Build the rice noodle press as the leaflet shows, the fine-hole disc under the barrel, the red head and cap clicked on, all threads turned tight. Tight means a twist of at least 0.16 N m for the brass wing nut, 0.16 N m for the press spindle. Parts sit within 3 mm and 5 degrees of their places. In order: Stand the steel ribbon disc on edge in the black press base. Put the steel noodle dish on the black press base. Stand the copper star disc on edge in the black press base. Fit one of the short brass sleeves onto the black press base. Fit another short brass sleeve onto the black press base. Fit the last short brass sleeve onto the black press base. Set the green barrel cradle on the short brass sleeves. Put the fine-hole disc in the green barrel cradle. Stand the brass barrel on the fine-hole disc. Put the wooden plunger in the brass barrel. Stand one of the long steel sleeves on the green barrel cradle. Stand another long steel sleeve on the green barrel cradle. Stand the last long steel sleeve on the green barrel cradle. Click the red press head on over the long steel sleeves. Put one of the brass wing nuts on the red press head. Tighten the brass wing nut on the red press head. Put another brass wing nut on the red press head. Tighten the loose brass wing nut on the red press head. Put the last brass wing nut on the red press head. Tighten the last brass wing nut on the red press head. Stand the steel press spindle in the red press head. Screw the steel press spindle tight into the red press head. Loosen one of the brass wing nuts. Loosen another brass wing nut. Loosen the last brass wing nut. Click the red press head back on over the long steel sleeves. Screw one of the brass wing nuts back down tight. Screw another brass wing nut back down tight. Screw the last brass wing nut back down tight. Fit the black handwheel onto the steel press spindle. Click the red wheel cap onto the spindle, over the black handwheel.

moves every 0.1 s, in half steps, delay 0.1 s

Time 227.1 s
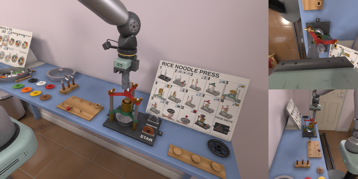C530 R496570369500600499535501594000e425472331

R496504542502492501500
R506502532
R504500512
R501500503501500498500
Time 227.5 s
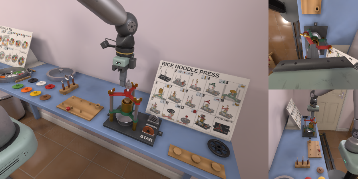C530 R494570375499600499530501595000e425472333

hold
hold
R511502516
R524502531
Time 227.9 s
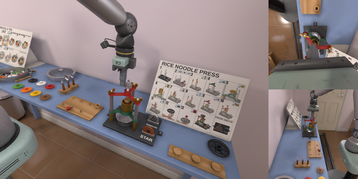C530 R494570375500600500531500595000e425472333

R539504521
R547502500
R548502482
R543502472
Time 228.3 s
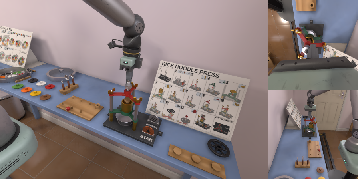C530 R502571379499600500530500595000e431475335

R524502461
R505502449
R484502448
R475502459
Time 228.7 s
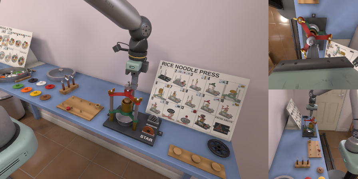C530 R506572371500600501531499595000e434476333

R464502478
R455502496
R454502514
R460502523
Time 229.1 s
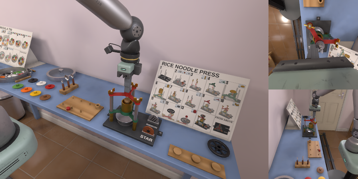C530 R499573368500600500531500595000e428473331

R474502536
R486500546
R496498533
R499500509
